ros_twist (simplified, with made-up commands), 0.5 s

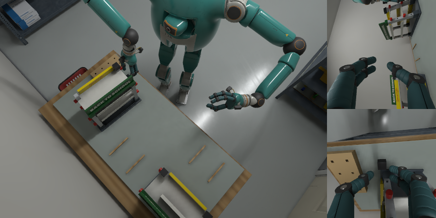R 401 -186 80, 21 -12 -97, 46 89 -1, 34, tips 0 -26 146, 12 25 147, -12 25 147. L 484 258 199, 44 -86 24, 34 -8 -94, 24, tips 0 21 146, 12 -20 147, -12 -20 147. Base. Camera 889 156 1092, -33 -9 -94, -31 95 1

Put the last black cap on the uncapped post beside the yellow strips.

right_twist: {linear: {x: 0.002, y: 0.000, z: -0.018}, angular: {x: 0.00, y: 0.00, z: 0.00}}
right_gripper: {position: 0.034}
right_thumb: {thumb_x: 0.000, thumb_y: 0.000, thumb_z: 0.000}
right_index: {index_x: 0.000, index_y: 0.000, index_z: 0.000}
right_middle: {middle_x: 0.000, middle_y: 0.000, middle_z: 0.000}
left_twist: {linear: {x: 0.000, y: 0.000, z: 0.000}, angular: {x: 0.00, y: 0.00, z: 0.00}}
left_gripper: {position: 0.024}
left_thumb: {thumb_x: 0.000, thumb_y: 0.000, thumb_z: 0.000}
left_index: {index_x: 0.000, index_y: 0.000, index_z: 0.000}
left_middle: {middle_x: 0.000, middle_y: 0.000, middle_z: 0.000}
cmd_vel: {linear: {x: 0.000, y: 0.000}, angular: {z: 0.000}}
